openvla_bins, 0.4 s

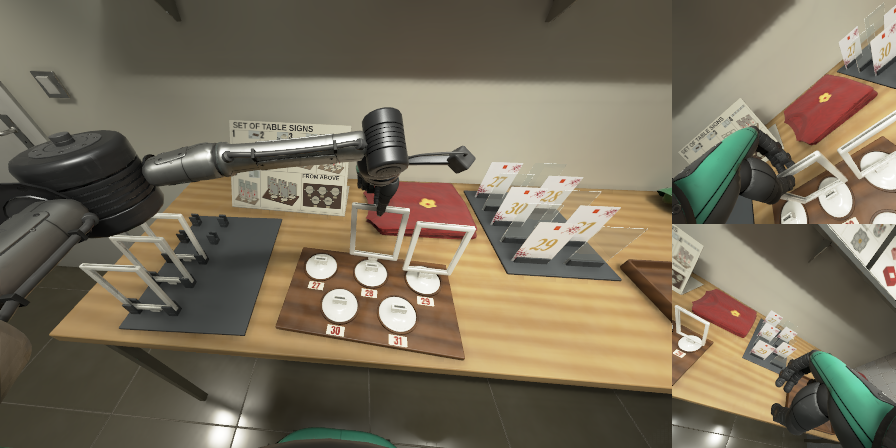R 487 10 152, 0 72 69, 28 -66 69, 22, tips 15 28 124, 24 65 125, 6 65 125, -10 40 66, -21 39 59. L 94 -37 503, 2 69 73, -15 72 -68, 4, tips 14 -35 124, 24 -53 126, 6 -54 125, -10 -43 55, -22 -42 51. Base. Head 4 41. Camera 566, 0 -73 -68

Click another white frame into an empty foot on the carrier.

128 128 128 128 128 128 59 128 128 128 128 128 128 128 128 128 128 128 128 128 128 128 131 131 131 128 122 126 0 128 128 128 128 127 129 128 128 128 128 128 128 128 128 128 128 128 128 128 128
